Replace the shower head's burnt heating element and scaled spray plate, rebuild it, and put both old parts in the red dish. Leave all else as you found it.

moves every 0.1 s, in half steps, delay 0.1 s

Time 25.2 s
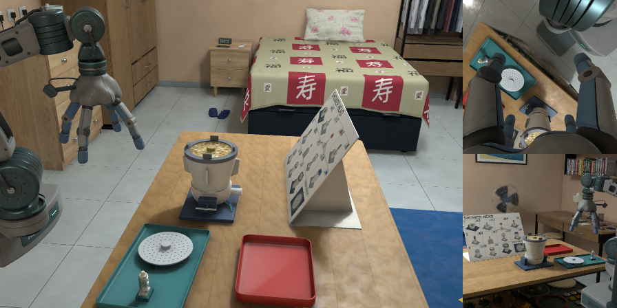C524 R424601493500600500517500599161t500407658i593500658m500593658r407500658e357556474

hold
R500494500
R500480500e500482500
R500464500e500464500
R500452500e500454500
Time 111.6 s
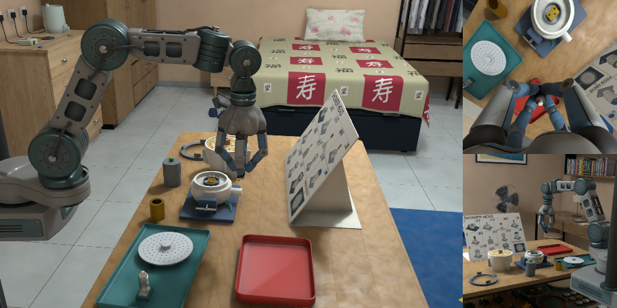C524 R508618491500600501599500489014t500484656i516500657m500517657r484500657e438547486

R533538440
R520566464
R512590481
R506596490
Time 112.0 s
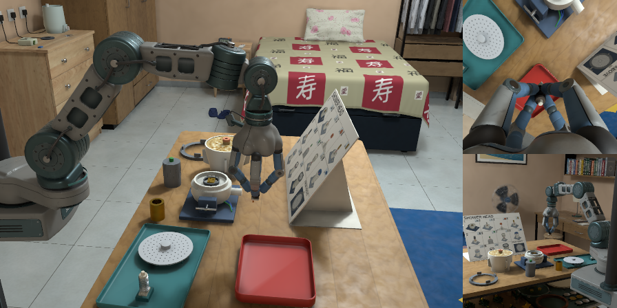C524 R514629480500600501599500489014t500484656i516500657m500517657r484500657e444552482

R502588493
R501566498
R500546500
R500528500
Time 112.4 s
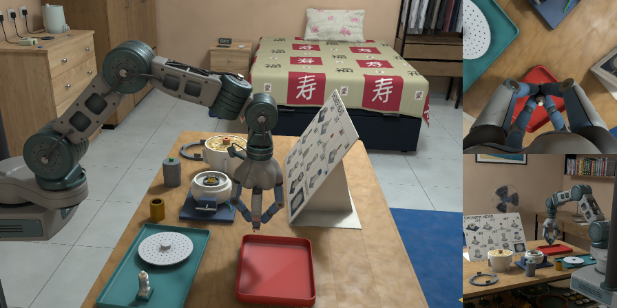C524 R515645478500600500599500489014t500484656i516500657m500517657r484500657e448556481

R500514500t500517491i472501482m499470480r530501481
R500504500t500515493i475501485m499473483r527501484
Rt500515492i475501484r527501483
Ri475501485m499473483r527501484
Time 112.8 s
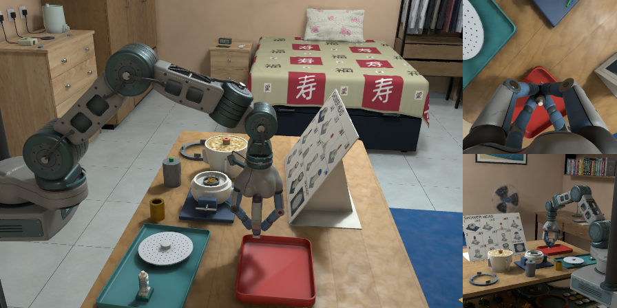C524 R515648478500600500599500489014t500484657i517500657m500517657r484500658e448556481

Ri475501484r527501483
hold
R500506500
R500518500498500500500
R502528500
R502536501e509516496
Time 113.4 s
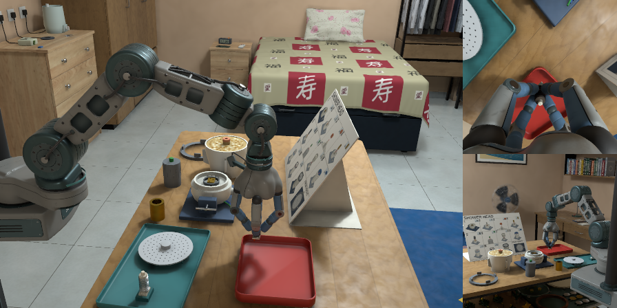C524 R515651478500600500599500489014t500484657i517500657m500517657r484500658e449557482

R500532500500500498500
R500522498
R500510500i475501485m499473483r527501484
Ri475501485m499473483r527501484
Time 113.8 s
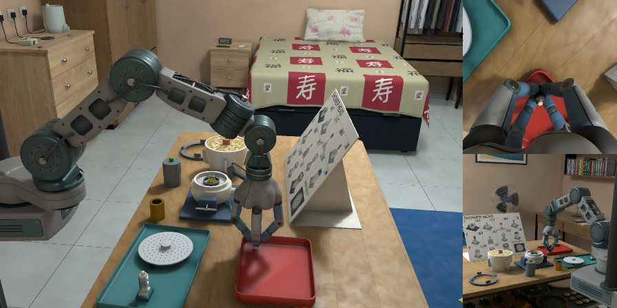C524 R515657478501600499599499489014t500484657i517500657m500517657r484500658e450559481

R500500500i475501484m499473482r527501483
Ri475501484m499473482r527501483
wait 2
R500502500
Ri475501485m499473483r527501483
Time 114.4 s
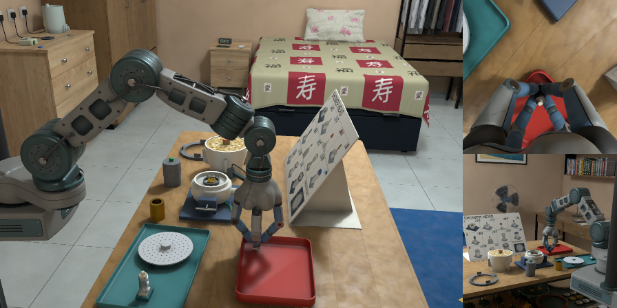C524 R516657478501600499599499489014t500484657i517500657m500517657r484500658e450560481

R500502500
R500502500
Ri475501484m499473482r527501483
Ri475501484m499473482r527501483
Ri475501484m499473482r527501483
Ri475501484m499473482r527501483
Ri475501485m499473483r527501483
Rt500508496i487501493m499485492r515501492
R500500500t500499500i500500499m500499500r500500501
Rt500498500i502500500m500502500r498500500
R500498500t500496500i504500500m500504500r496500500
R500494500t500490500i510500500m500510499r489500499
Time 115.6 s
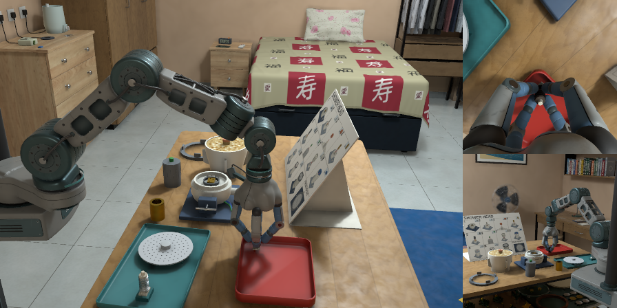C524 R516657478501600499599499489019t500482657i519500657m500519658r481500658e451560481

R500484500t500490500i510500500m500510500r489500499
R500466500500502500500i507500500m500506500r493500499
R500446500500506500500r497500500
R493436496500520500500
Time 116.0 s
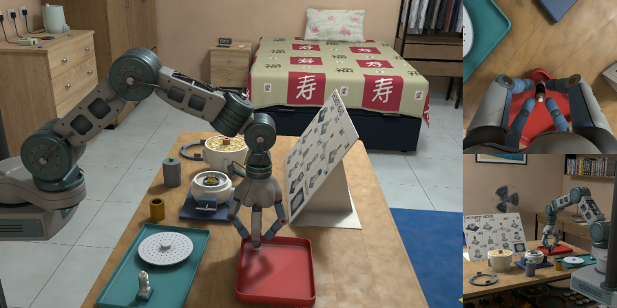C524 R515652478501600499599499488038t500472657i528500657m500528657r472500657e448557481

R481436488500536500500
R458452473500552500500
R434474456500562500500
R414490445500566502500
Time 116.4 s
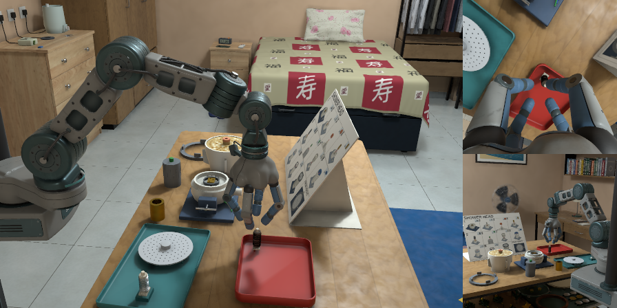C524 R509641474501600499591498460038t500471657i529500657m500528657r471500657e439549479

R409496440500568502500
R409498440500568502500
R410498442502566500500
R407498440502566500500
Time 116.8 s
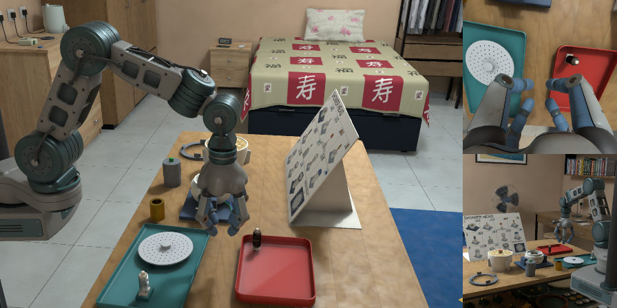C524 R490640462500600499561499421038t500471657i529500657m500528657r471500657e424542474

R407498440500568502500e430482476
R410498442500568502500
R410498442500566502500
R414500445500562502500
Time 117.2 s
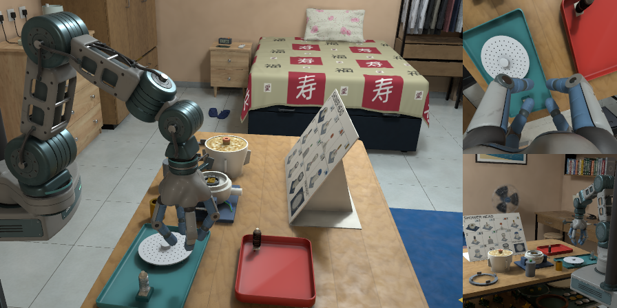C524 R471639449501600499516499401038t500471657i529500657m500528657r471500657e409538470

R422502449500554502500
R436508458500538502500
R456514472500520500500
R478518485
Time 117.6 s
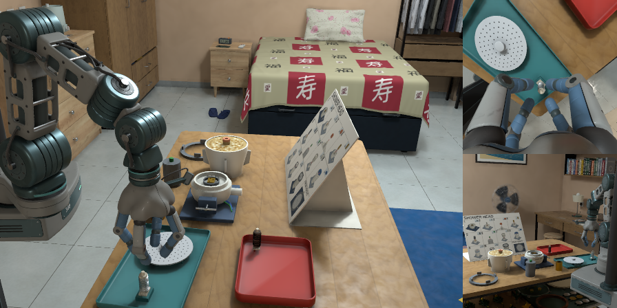C524 R456641439500600500482500402038t500471657i529500657m500528657r471500657e401537469

R490514492
R495506497500500502500
R498502499
R500500500
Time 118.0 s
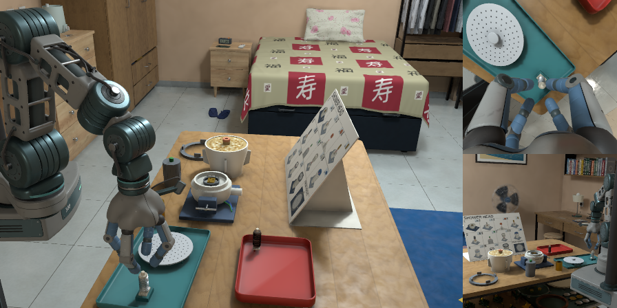C524 R453643438500600500480500402038t500471657i529500657m500528657r471500657e402537468

hold
hold
R503508497500498500500
R505518495500496500500
R505532495500496500500
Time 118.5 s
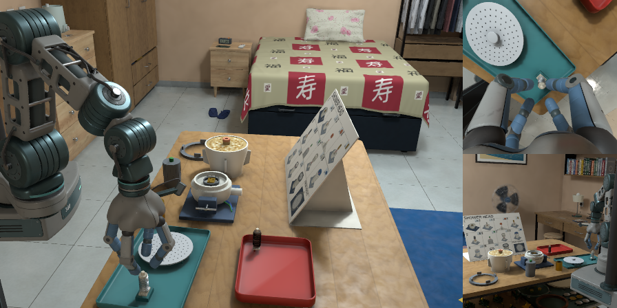C524 R454645437499600500481500402038t500471657i529500657m500528657r471500657e403538467

R503540497
R500538500
R500530500
R500520500
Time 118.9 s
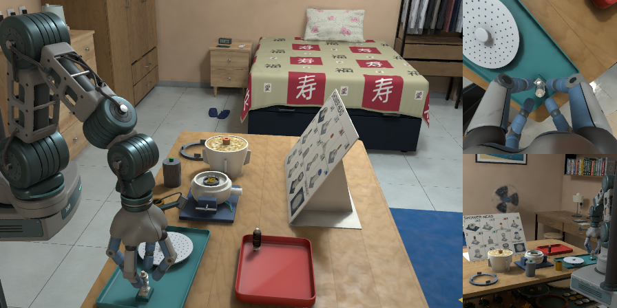C524 R454652437499600500482500402038t500471657i529500657m500528657r471500657e408539464

R500510500
R500504500
hold
hold
R500500500
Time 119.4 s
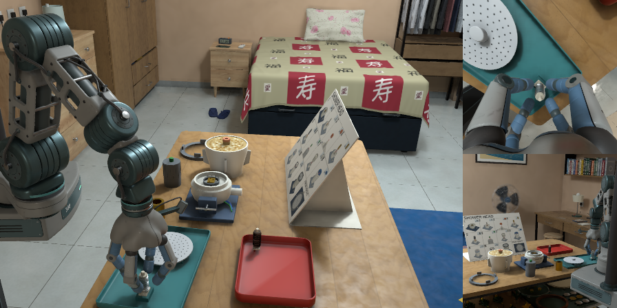C524 R454654437500600500482500402038t500471657i529500657m500528657r471500657e409539463

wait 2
Rt500511500i489500500m500489500r512500500
hold
Rt500511500i489500500m500488500r513500500
Rt500504500i493500500m500495500r506500500
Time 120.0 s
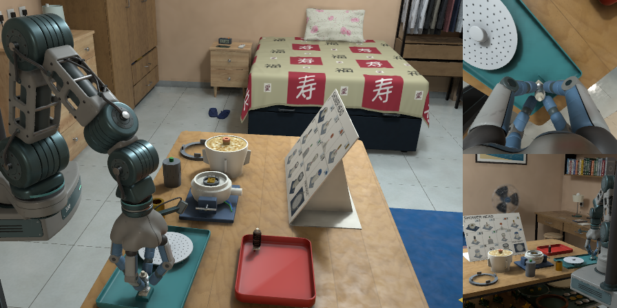C524 R454654437500600500482500402018t500481657i519500657m500519658r482500658e409539463

Rt500499500i500500501m500499499r501500499
Rt500503498i495500497m500494496r507500496
Rt500508496i489500494m500488494r513500493
Rt500510495i485500492m500485492r516500492
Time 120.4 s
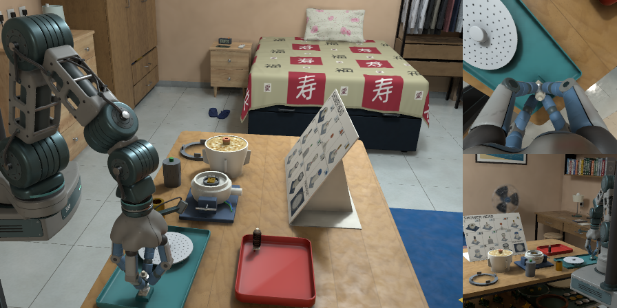C524 R454654437500600500482500402017t500482657i518500657m500517657r483500657e409539463

R500498500
R500494500
R500488500m500486493
R500482500
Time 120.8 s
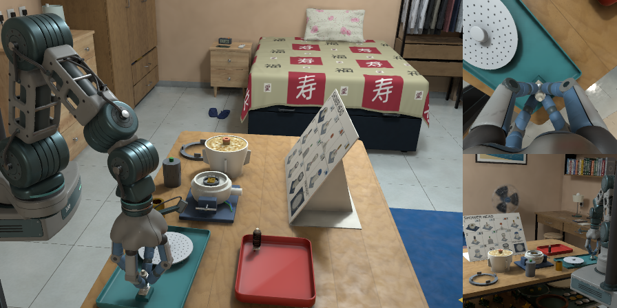C524 R454653437500600500482500402015t500483656i518500657m500517657r483500657e408539464

R500474500
R500464500
R500462500
R498468500
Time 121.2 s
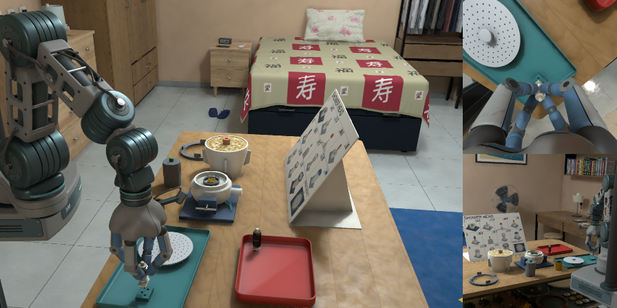C524 R454646437500600500482500402015t500483656i518500657m500517657r483500657e404538466

R500476500
R500486500
R500494502
R500498500
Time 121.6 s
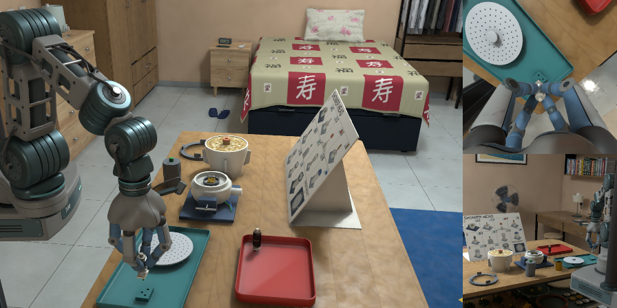C524 R454643437500600500482500402015t500483656i518500657m500517657r483500657e402538467

hold
R500500500
hold
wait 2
R502498510500486500500t500512494i480500488m500481490r520500489
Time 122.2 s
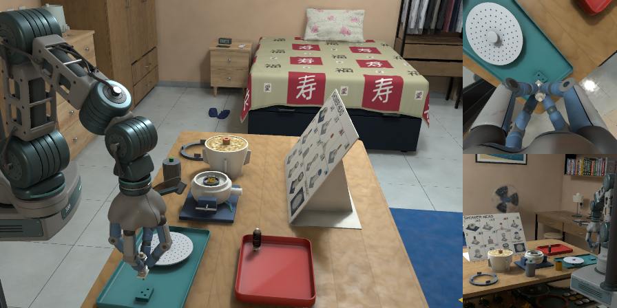C524 R454642437500600500482500402015t500483656i518500657m500517657r483500657e402538467

R508496523500472500500i479500488m500480489r521500488
R515492544500450500500t500513494m500479489
R520488563500428500500i479500488
R526484582500412500500e490498517
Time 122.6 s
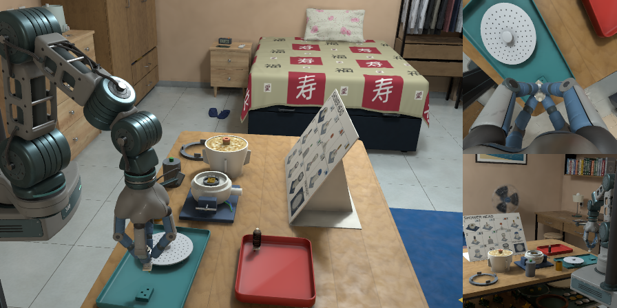C524 R457641445500600500517500402015t500483657i517500657m500517657r484500657e401537470

R532482595500404500500
R533482601500400500500
R534482605500400500500
R534480605502400500500
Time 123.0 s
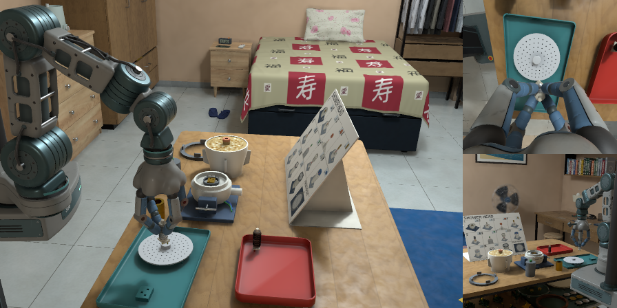C524 R464637466500600499578499438015t500483657i517500657m500517657r484500657e401537475

R533480603502400501500
R533482603500400502500
R533482603500400500500
R534482605500400500500
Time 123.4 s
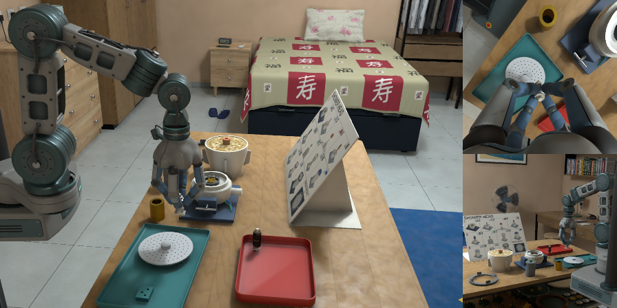C524 R471633488500600499600500506015t500483657i517500657m500517657r484500657e406537480

R531480603500400500500
R534482605500398500500
R534484605500400500500
R534490605500402500500
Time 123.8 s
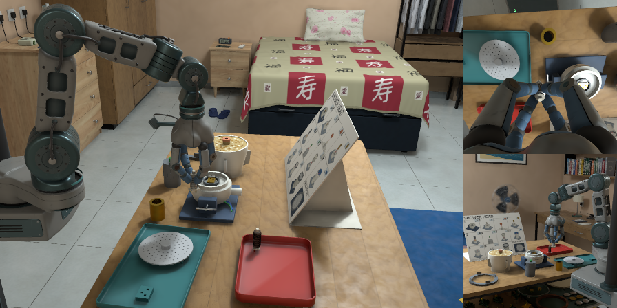C524 R478629510500600499569500572015t500483657i517500657m500517657r484500657e414538488

R533496603502406500500
R530504596502422500500
R526512580500442500500
R517522553500466500500
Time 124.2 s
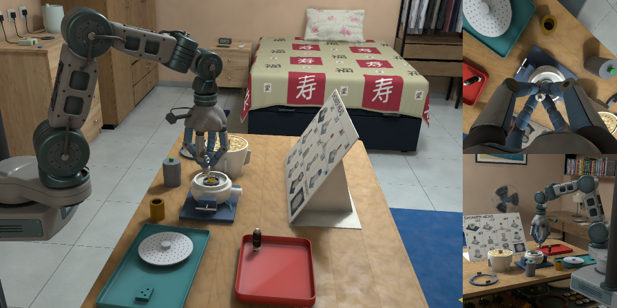C524 R484630530500600500518500598015t500483657i517500657m500517657r484500657e424541499

R511530526502484500500
R504524507
R500512500
R500504500
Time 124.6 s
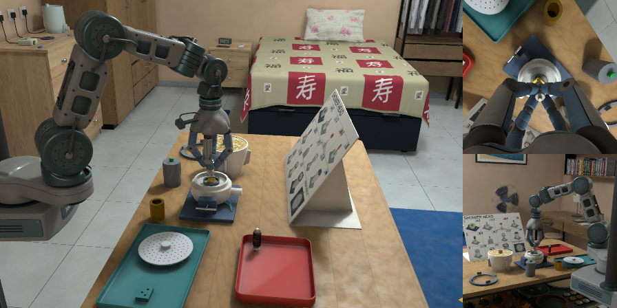C524 R486635534500600500511500599015t500483657i517500657m500517657r484500657e427542501

R500504500
hold
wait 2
R500502500
R502506500498502500500
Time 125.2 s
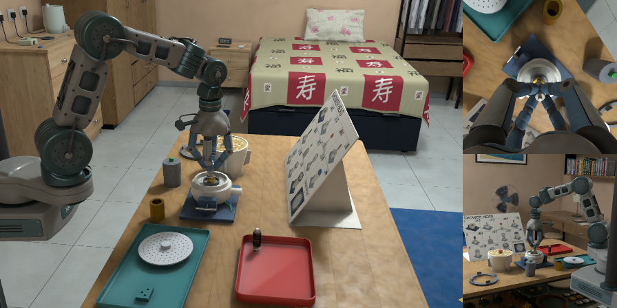C524 R486635534500600500512500599015t500483657i517500657m500517657r484500657e427543501

R502510500
R502510500
R500510500
R500508500t500513493i479499487r521499488
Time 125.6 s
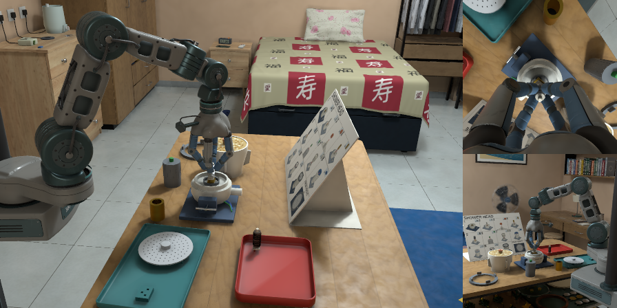C524 R486637534500600500512500599015t500483657i517500657m500517657r484500657e428543502

R500506500
hold
hold
R498506500
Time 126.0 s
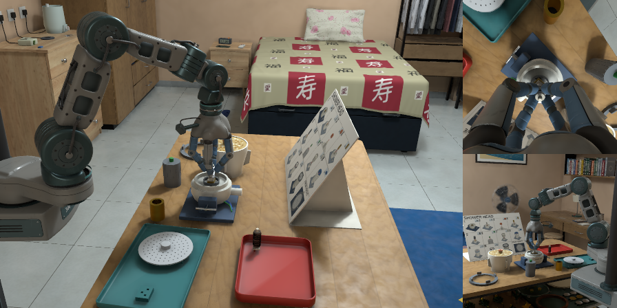C524 R486638534500600500512500599015t500483656i517500656m500517657r484500657e428543502

R498508500
R500510500
R500514500500500500500
R500516500
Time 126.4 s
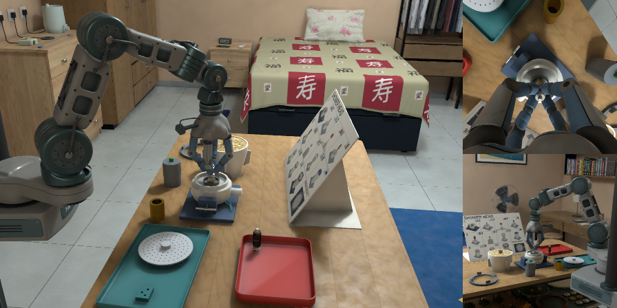C524 R486638534500600500512500599014t500483656i517500656m500517657r484500657e428543502

hold
R498516500
R498514500
R498510500i480500489m500479488r521500488
R498504500
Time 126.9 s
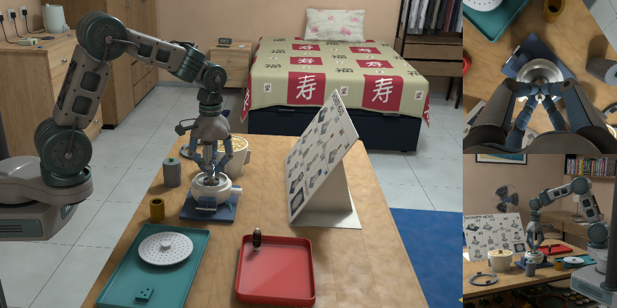C524 R486638534501600500513500599014t500483656i517500656m500516657r484500657e428543502

R498500500
R498496500
hold
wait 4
R498494500t500507497i489500495m500489495r511500495
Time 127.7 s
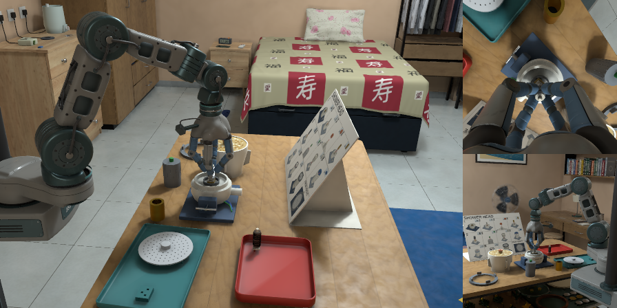C524 R486638534500600500513500599015t500483656i517500656m500517657r484500657e428543502

Rt500499500i501500500m500499500r501500500
Rt500498500i502500500m500502500r498500500
R498492500t500496500i504500500m500504500r496500500
R500484500t500490500i510500500m500511499r489500499
R500474502m500511500r488500499
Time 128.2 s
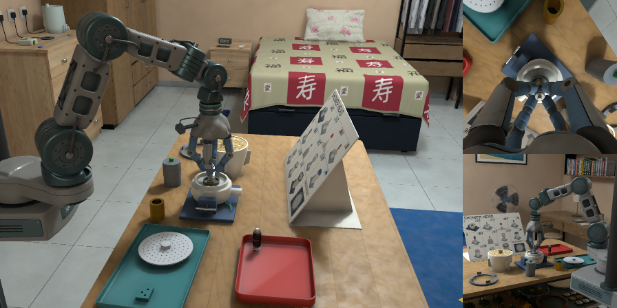C524 R486637534500600500512500599022t500479657i521500657m500520657r480500658e428543502

R500458502m500508500r492500499
R500444508m500503500r497500500
R505446528
R511462553e514508523
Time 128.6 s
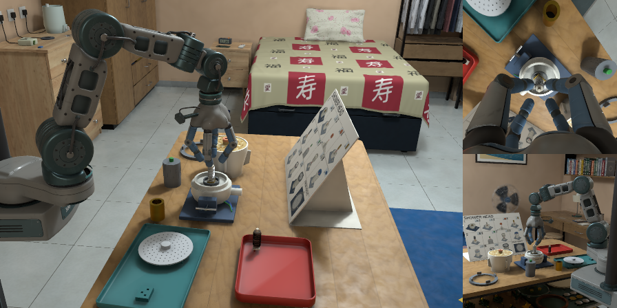C524 R486627535500600500513500599039t500471657i529500657m500529657r470500657e426541502

R518482580
R518496599
R520504608
R520508608
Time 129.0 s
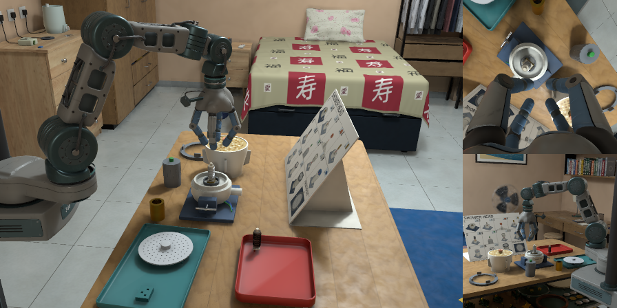C524 R489624553500600500513500599039t500471657i529500657m500529657r470500657e433546514

R521510604
R519510602
R517512597
R515514585
